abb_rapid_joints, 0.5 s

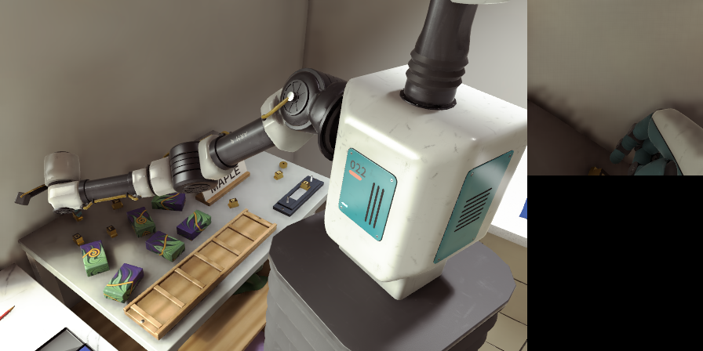R joints 24 42 44 -1 -67 59, 358 -718 899, -22 -4 -97, 18 -98 0, 20, tips 15 22 124, 15 72 125, 7 44 74, -10 40 66, -21 39 59. Torso joints 462. Base. Camera 446 287 1654, -47 -67 -58, -83 55 4
MoveAbsJ [24.1,41.9,44.5,-0.7,-67.0,58.5], vmax, fine, tool0;
g_MoveTo 20.2;
Set_thumb [15.2,22.4,124.2];
Set_index [15.5,71.6,125.0];
Set_middle [6.7,43.5,73.8];
Set_ring [-9.7,39.9,65.8];
Set_little [-21.1,38.6,59.2];
Set_torso [462.0];
Set_base [0.0,0.0,0.0];

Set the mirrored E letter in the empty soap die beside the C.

MoveAbsJ [24.7,41.1,41.6,-1.8,-64.6,58.9], vmax, fine, tool0;
Set_thumb [15.1,22.5,124.2];
Set_index [15.2,72.1,125.1];
Set_middle [6.7,43.4,73.1];
Set_ring [-9.7,39.9,65.9];
Set_little [-20.7,38.8,58.8];
Set_base [0.1,0.0,0.0];
